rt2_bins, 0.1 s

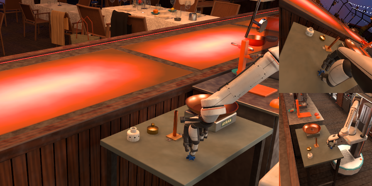R 487 192 865, 0 0 -100, 78 -63 0, 16, tips 22 50 175, 33 87 177, 9 87 177, -14 57 92, -30 56 83. Base. Camera -265 1470 1673, 59 -72 -36, -76 -65 3

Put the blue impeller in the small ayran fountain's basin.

0 128 129 126 128 128 128 209 128 128 128 128 128 128 128 128 128 128 128 128 128 128 128 128 128 128
